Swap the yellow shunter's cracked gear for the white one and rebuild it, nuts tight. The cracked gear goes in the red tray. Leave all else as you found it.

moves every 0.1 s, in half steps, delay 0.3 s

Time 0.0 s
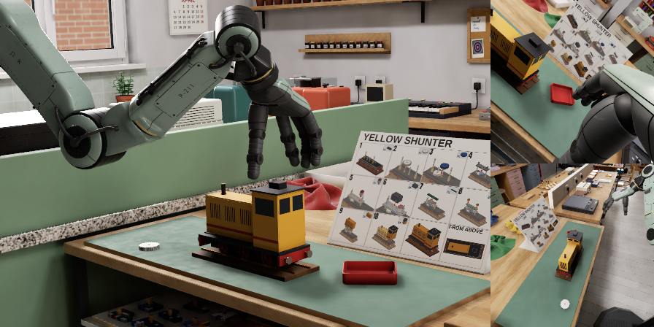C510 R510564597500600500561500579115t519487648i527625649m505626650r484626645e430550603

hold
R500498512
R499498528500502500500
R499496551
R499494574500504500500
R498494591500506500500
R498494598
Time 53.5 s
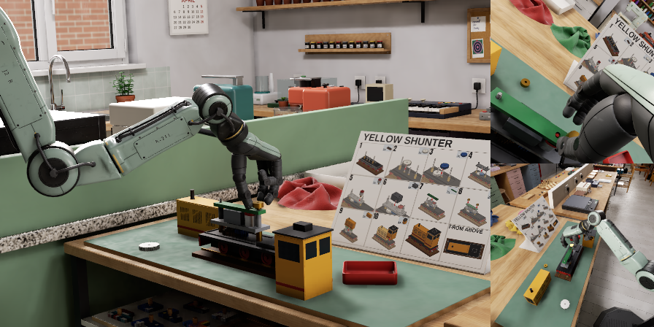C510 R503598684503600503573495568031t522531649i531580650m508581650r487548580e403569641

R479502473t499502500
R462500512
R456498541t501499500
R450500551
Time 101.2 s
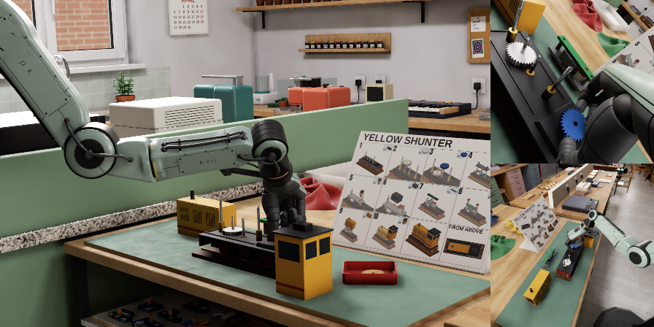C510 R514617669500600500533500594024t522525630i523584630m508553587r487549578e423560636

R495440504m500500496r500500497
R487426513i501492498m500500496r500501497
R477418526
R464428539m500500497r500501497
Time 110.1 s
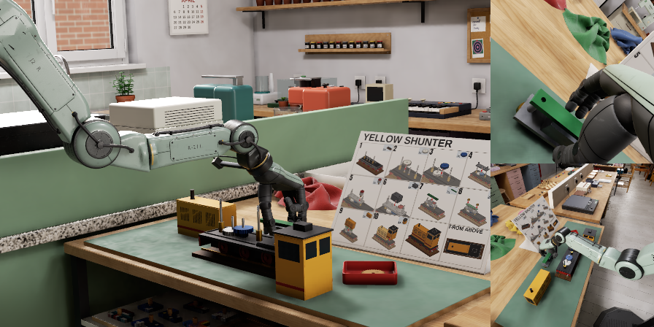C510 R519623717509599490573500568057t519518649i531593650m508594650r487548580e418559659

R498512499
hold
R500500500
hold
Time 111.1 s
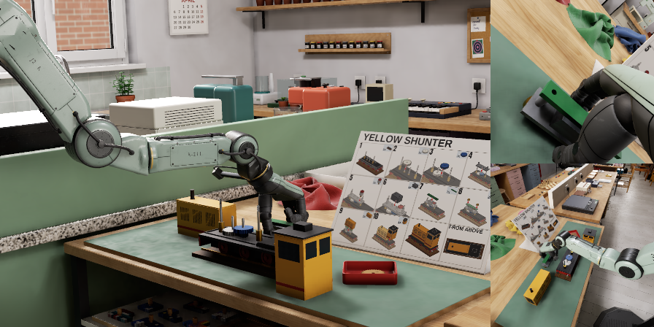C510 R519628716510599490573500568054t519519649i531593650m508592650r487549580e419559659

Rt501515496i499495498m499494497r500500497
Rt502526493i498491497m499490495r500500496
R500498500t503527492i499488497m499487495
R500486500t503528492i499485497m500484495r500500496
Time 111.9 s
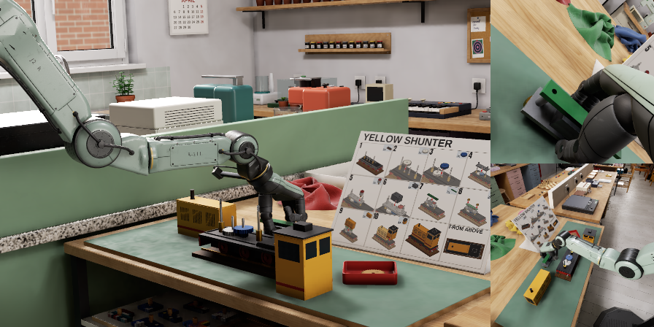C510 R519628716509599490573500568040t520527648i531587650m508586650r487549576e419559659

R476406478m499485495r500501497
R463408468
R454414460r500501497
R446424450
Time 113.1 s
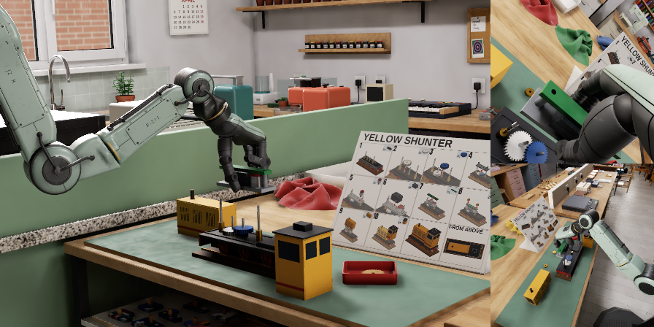C510 R496591695511599490573499568040t520527648i531586650m509586650r486551568e399570646

hold
hold
hold
hold
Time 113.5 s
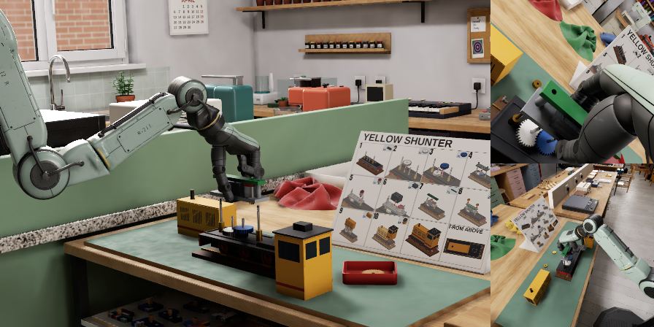C510 R493596692510599490573500568040t520527648i531586650m509586650r486551568e395571643

hold
R500502500
R498508499
R498510499501500498500
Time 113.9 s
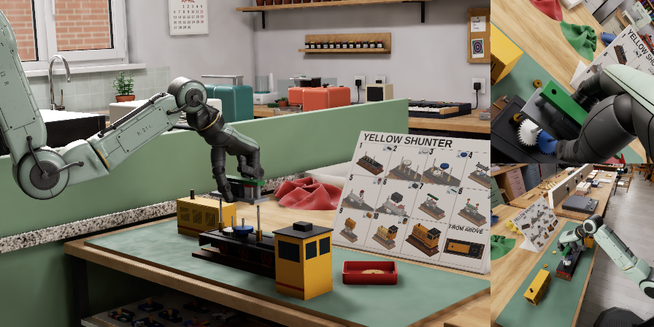C510 R493596692510599490573500568040t520527648i531586650m509586650r486551568e395571643

R498506499
R497506501
R499504502
R500502500
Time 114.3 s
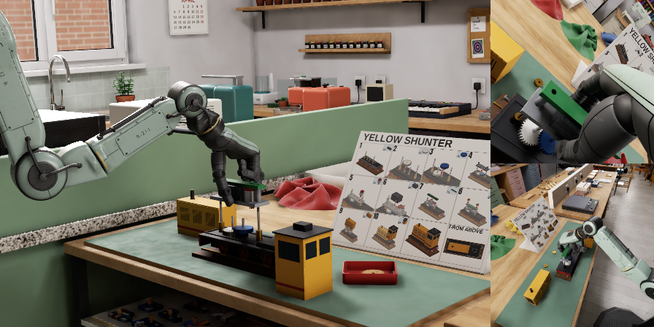C510 R493598692510599490573499568040t520527648i531586650m509586650r486551568e394572643

hold
hold
hold
hold
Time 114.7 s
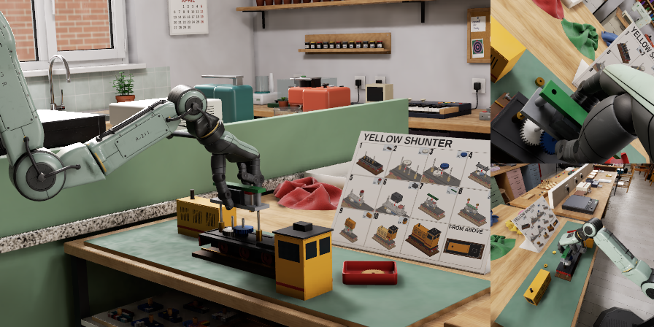C510 R493600692510599490573499568040t520527648i531586650m509586650r486551568e393572643

hold
R498494499
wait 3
R497504501
R497514501
R500520500
R500520500
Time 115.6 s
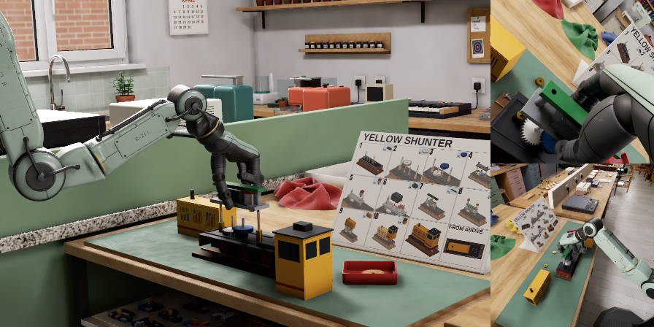C510 R492600692510599490573499568040t520527648i531586650m509586650r486551568e393572643

R498520499
R498520499
R498520499
R498518499
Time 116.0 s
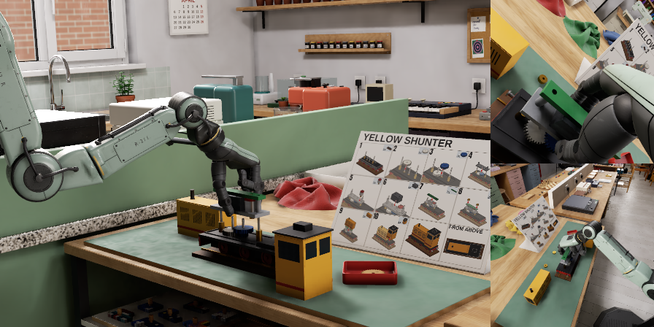C510 R492604692510599490573499568040t520527648i531586650m509586650r486551568e392572642

R500516500
R500512500
R499504502
hold
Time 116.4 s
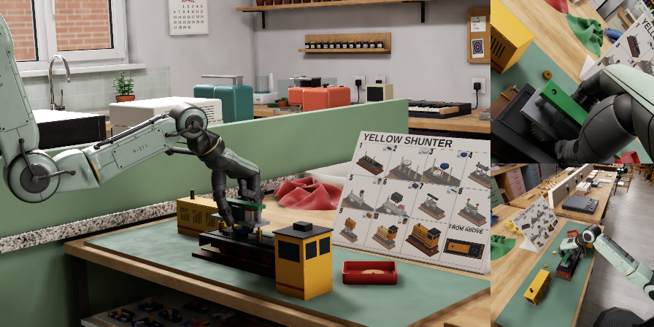C510 R492610692510599490573499568040t520527648i531586650m509586650r486551568e390572642

R498496499
hold
hold
hold
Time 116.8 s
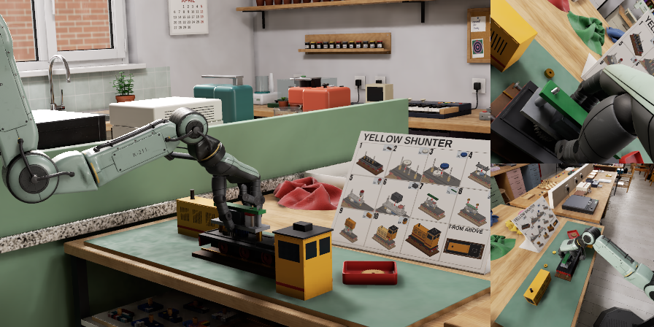C510 R492612692510599490573499568040t520527648i531586650m509586650r486551568e390573642

R500500500t501514498i499493499m499493498
R500502500t499500500i500499500m500499500
Rt500499500i500501500m500501500
R500500500i500501500
R498498499t500500499i500501500m500501500
Ri500501500m500501500
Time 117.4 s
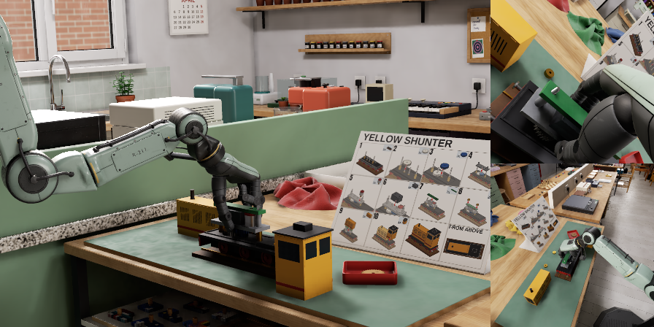C510 R492612692511599490573499568042t520525649i531586650m508586650r486551568e390573641

R500496500t500496500i500505500m500505500r500500501
R500492500t500494500i500507499m500507499r500498505
R500482500t500495501i500505500m500505500r501497508
R500470500t500498500i500501500m500501500r501497508
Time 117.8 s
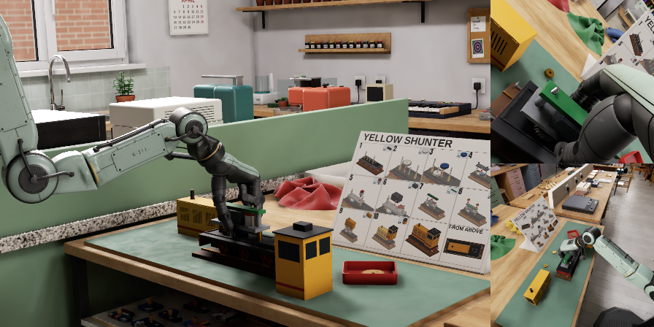C510 R492612692510599490573499568045t520524648i531588650m509588650r486551568e390573641

R500448500r501499506
R499430502500498500500r500500504
R503426507501492503500r500500503
R507434516502484504500
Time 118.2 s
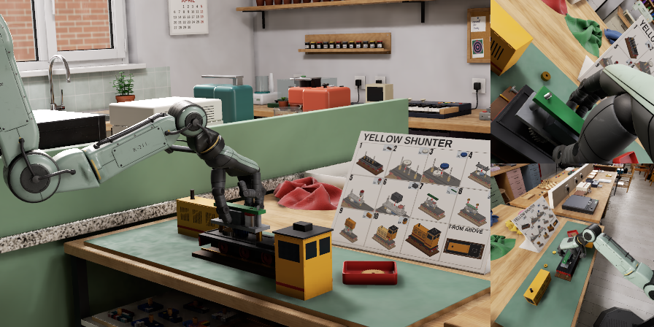C510 R492607692510599490573499568056t520519649i531593650m509593650r487548576e390572642

R518452539502476504500
R528474562503472507500
R534498575505470508500
R535520580506468506500
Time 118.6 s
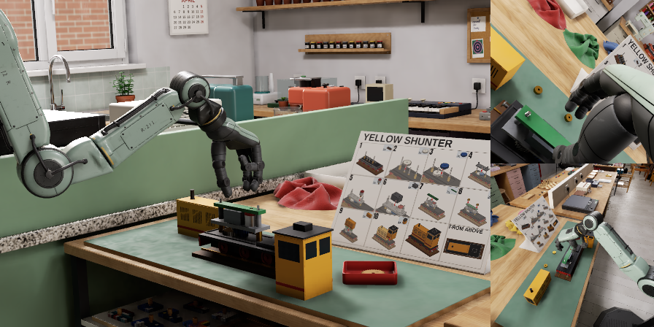C510 R493591695511599493567499574054t520519648i531593650m509593650r487548579e397571644

R534536578507466504500
R530546573507466504500
R526554561507468504500
R522558551507472504500
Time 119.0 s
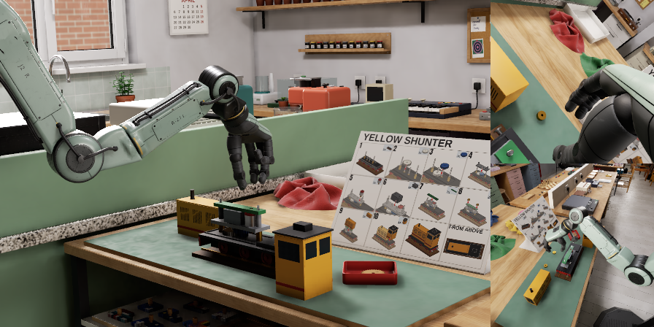C510 R501593712507600497547499588054t520519648i531593650m509593650r487548579e411565651

R518560539507474504500
R512562526506476501500
R508560514504478500500
R503554507503486502500
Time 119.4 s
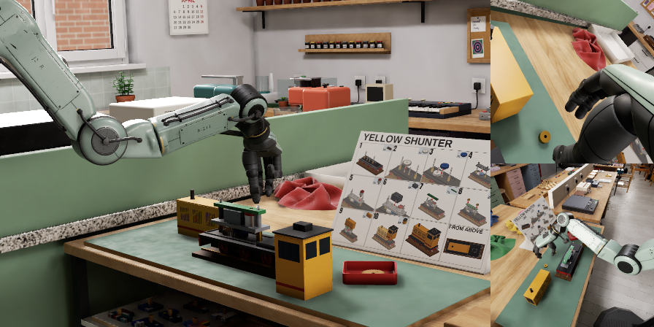C510 R506604725502600502525497597054t520519648i531593650m509593650r487548579e422558657

R502542501
R500524500
hold
hold
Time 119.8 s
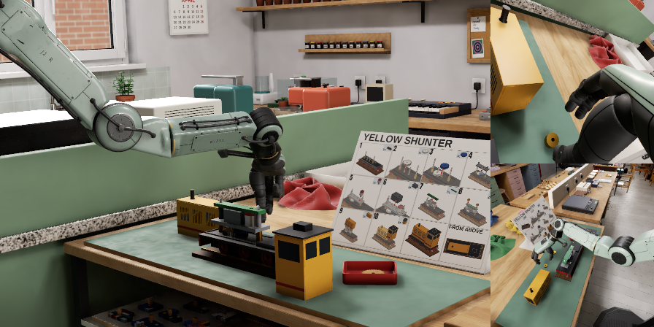C510 R507616728500600505512495599054t520519648i531593650m509593650r487548579e430552660

hold
hold
hold
hold
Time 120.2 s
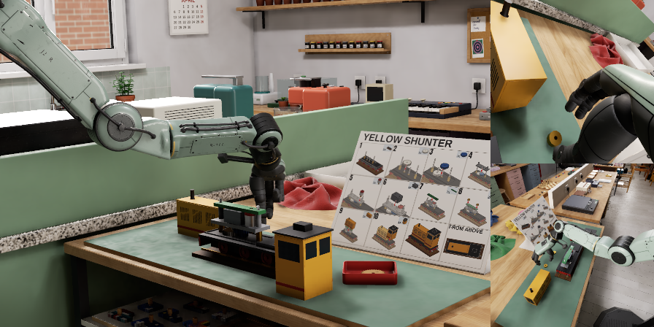C510 R507618728500600505513495599054t520519648i531593650m509593650r487548579e430551660

R500502500
hold
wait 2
R500506500t500503500i500496500m500496500
R500516500t500507500i500493500m500493500
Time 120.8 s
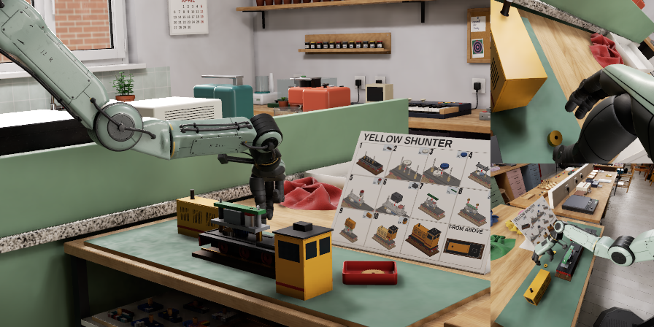C510 R507619728500600505513495599054t520519648i531593650m509593650r487548579e430551660

R503528499t500510500i500490500m500495500
R503534499t500505500i500495500m500495500
R501534498t500503500i500496500m500495500
R500530500t500502500
R500524500t500503500
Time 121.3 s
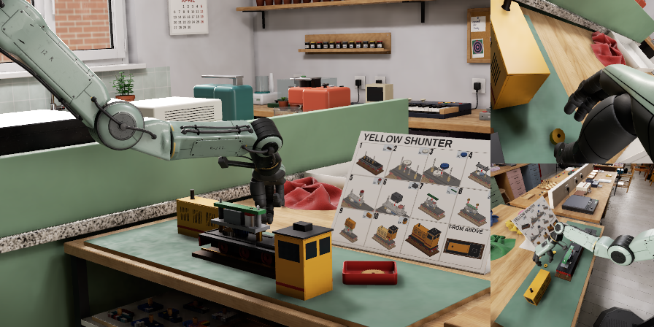C510 R508622728500600505513495599043t520525648i531586650m509587650r487548579e431550660

R500518500i499498500m500498500
Rt501511498i499493499m499494498r500501497
R500502500t500501500i500499500m499500500r500500501
Ri500501500m500501500r500500501
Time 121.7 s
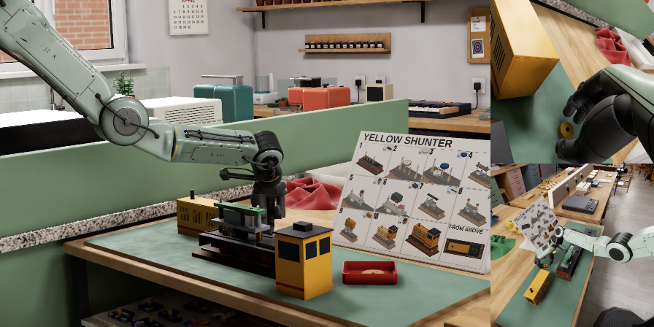C510 R508629728500600505513495599035t520529648i531582650m508582650r487548579e433548661

hold
Rt499498501i500499500m500499500
Rt499503500i500494500m500494500
Rt500507500i500491500m500491500
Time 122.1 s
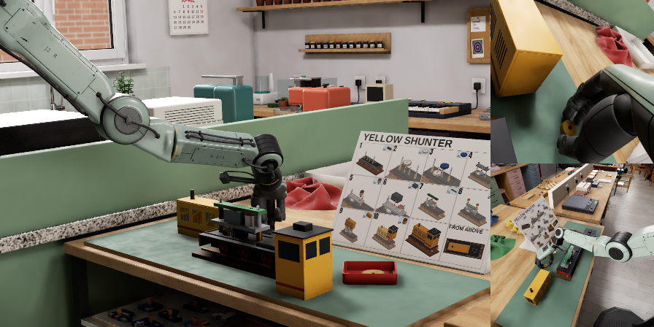C510 R508630728500600505513495599028t520534648i531580650m508581650r487548580e434548661

Rt500510500i500495500m500494500
Rt500504500i500495500m500495500
Rt500500499i500499500m500499500
Rt500504498i499496499m500497499r500500498
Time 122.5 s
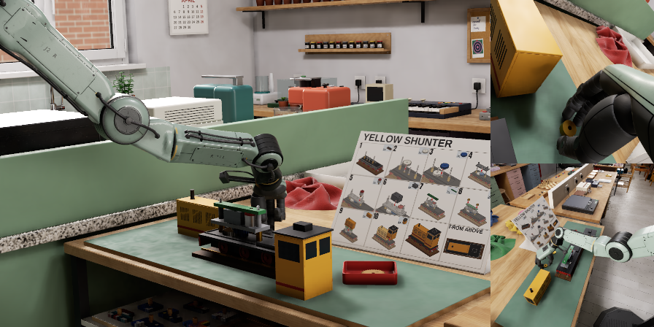C510 R508630728500600505513495599023t520534648i531576650m508576650r487548580e434548661

Rt501510497i499495498m500495498r500500496
R500498500t501512497i499494498m500495498
R500484500t501512497i499494498m500495498r500500496
R500466500m500495498r500500497
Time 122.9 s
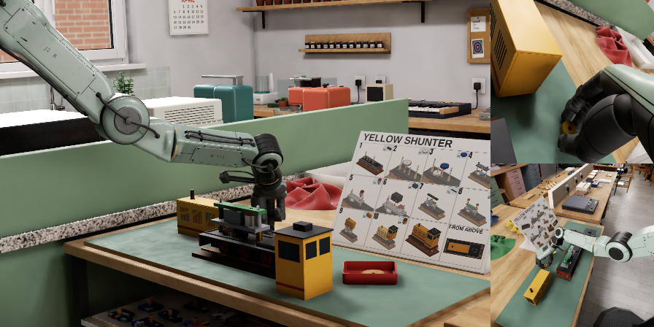C510 R508630728500600505513495599018t520536648i531574650m508573650r487548580e434548661

R495446497500498500500r500500497
R491432492500496500500i499494498r500500497
R484422483500494500500
R476418478500494500500r500501497
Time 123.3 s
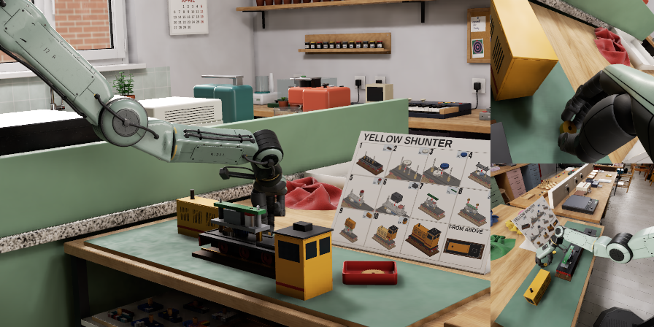C510 R508626728501600505513495599016t520538648i531573650m508573650r487548575e432550661

R467418470499494502500
R459422460499494502500r500501497
R449428452499494502500
R444436446501494503500r500501498
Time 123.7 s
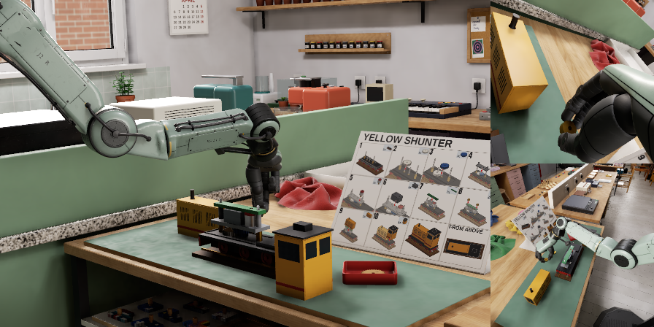C510 R505610725502600506509494599016t520538648i531573650m508573650r487549571e427555657

R440450444500492504500
R440464444498492503500
R449486452r499502499
R461506464499496502500
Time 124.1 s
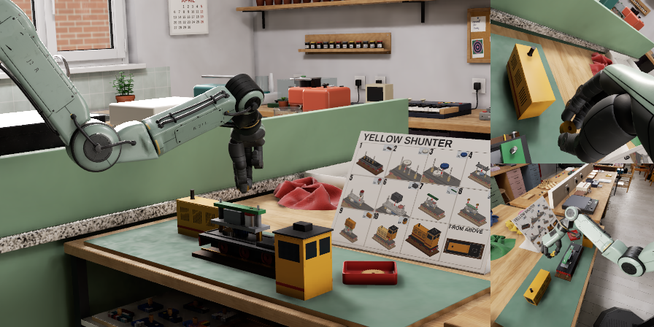C510 R494594715502600506505494600016t520538648i531573650m508573650r487550568e419561651

R478520479
R491528492
R498522499
R500508500499498502500
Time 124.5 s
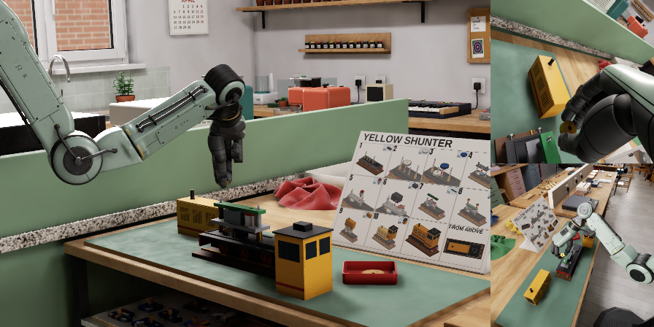C510 R483590704501600506501494600016t520538648i531573650m508573650r486552567e411566646

hold
hold
hold
R499506502
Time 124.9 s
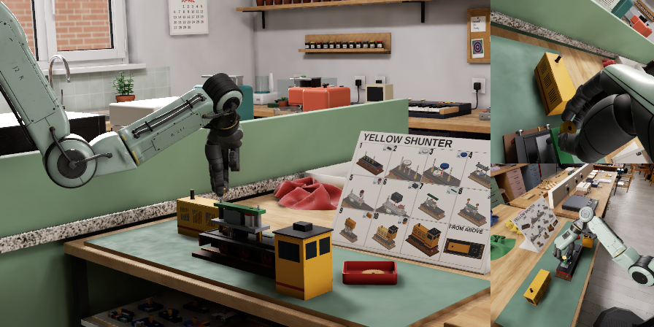C510 R482594703500600505500495600016t520538648i531573650m508573650r486552567e409566646

R499514502
R499514502
R500510500
R500510500
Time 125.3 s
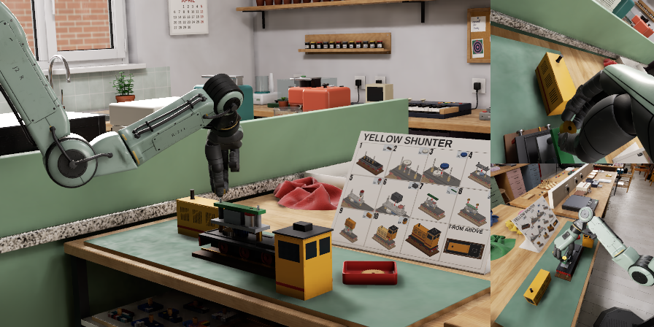C510 R482595703500600505500495600016t520538648i531573650m508573650r486552567e409566646

R500510500
hold
hold
R499502502500536500500
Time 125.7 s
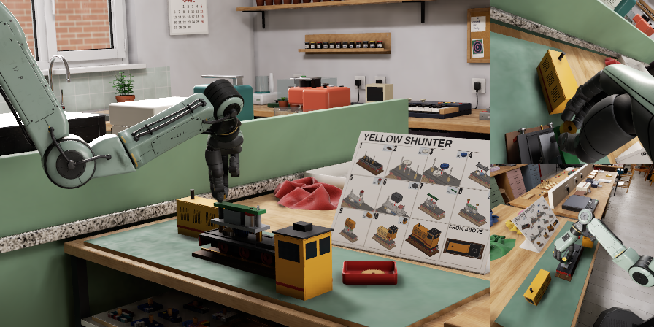C510 R482598703500600505500495600016t520537648i530573650m508572650r486552567e408567645

R497502501500570500500
R497500501501578498500
R497500501501574498500
R497500501501570498500
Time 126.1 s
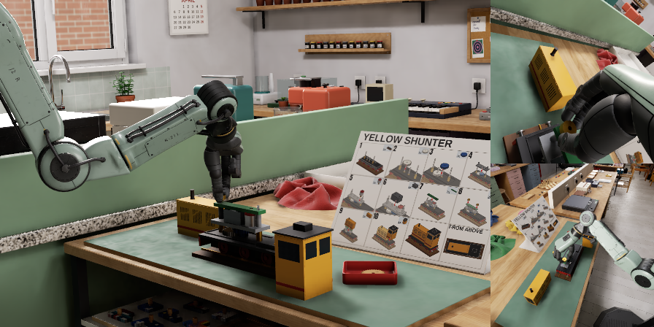C510 R482598703501600505518495598016t520537648i531572649m508572649r486552567e405568645

R497500501501560498500
R497500501501534498500
hold
R500500500m499494497
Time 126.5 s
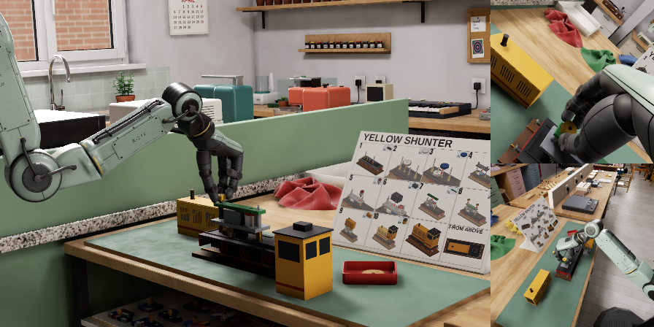C510 R482598703503600504566495575016t519538648i531572649m508573650r486552567e391572642

hold
Rt501507498i500497499m500496498
R498500499t500502500i500499500m501499500
R499498497500498500500t500499500i500501500m501501500
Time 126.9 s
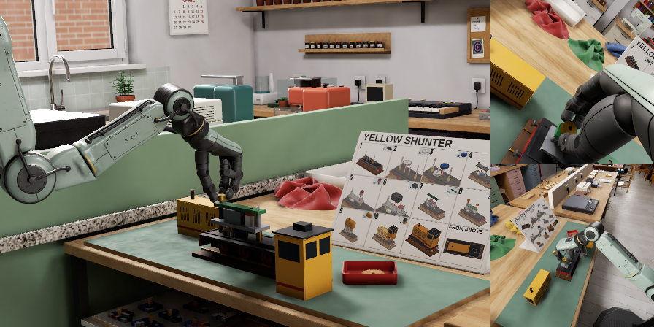C510 R482598703504600504573494568016t519538648i531572649m508573649r486552567e388573642

Rm500501500
R502500501500498500500t500499500i500501500m500501500
R508500510500500500500t500499500m500501500
R510500518500504500500t500496500i500504500m500504500
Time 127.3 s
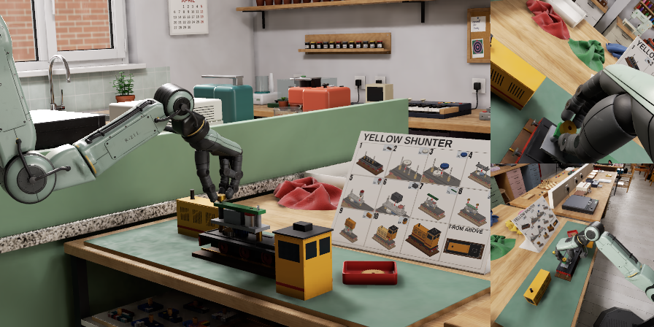C510 R482598703504600504572494569019t519537648i531574650m509574650r486552567e388573642

R496500526t500497500m500504500
R479500527t501500499
R462500512
R463500487t501502499i500502500m500502500r500499502
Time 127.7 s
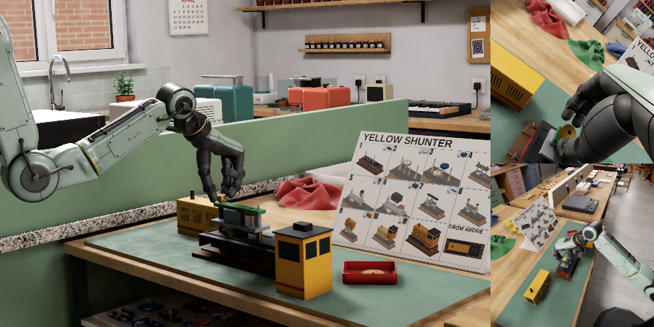C510 R482598705504600504573495568028t518529649i531576650m508577650r486552567e390572643

R495500466t501501500r500499506
R530500455
R548502449m499497499r500499506
R545502462m499494498r501498505
